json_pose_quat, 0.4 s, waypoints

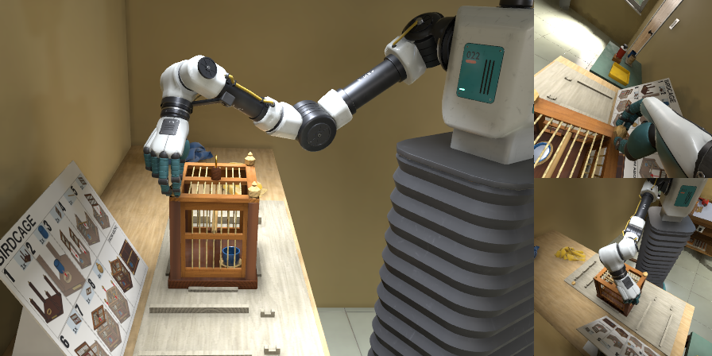R 598 -290 243, -1 0 -100, 67 74 -1, 16, tips 14 32 124, 24 63 125, 6 63 124, -10 40 62, -21 39 56. Base. Camera 1000 589 621, -55 -76 -34, -82 57 5
{"arm": {"position": [0.598, -0.290, 0.243], "rotation": [0.003, -0.358, -0.934, 0.001], "gripper": 0.016, "thumb": [0.014, 0.032, 0.124], "index": [0.024, 0.063, 0.125], "middle": [0.006, 0.063, 0.124], "ring": [-0.010, 0.040, 0.062], "little": [-0.021, 0.039, 0.056]}, "base": [0.000, 0.000, 0.000]}

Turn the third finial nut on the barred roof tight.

{"arm": {"position": [0.599, -0.288, 0.243], "rotation": [0.003, -0.717, -0.698, 0.002], "gripper": 0.001, "thumb": [0.018, 0.053, 0.116], "index": [0.022, 0.050, 0.120], "middle": [0.006, 0.053, 0.121], "ring": [-0.010, 0.041, 0.058], "little": [-0.021, 0.040, 0.053]}}
